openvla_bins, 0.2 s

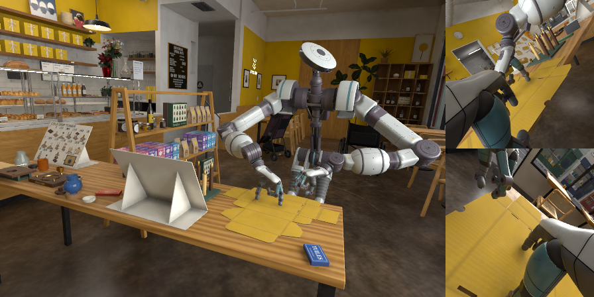R 229 252 1308, -11 99 8, 87 14 -48, 68, tips 21 -2 153, 21 118 155, 8 55 93. L 413 231 1391, -41 91 2, 81 36 46, 34, tips 23 -20 139, 24 -96 141, 8 -54 93. Base. Camera 530, 4 -98 -21

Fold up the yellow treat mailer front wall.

128 133 129 128 128 128 145 128 128 128 128 128 128 128 128 128 128 128 128 128 128 128 73 128 128 128 128 128 128 128 128 128 128 128 128
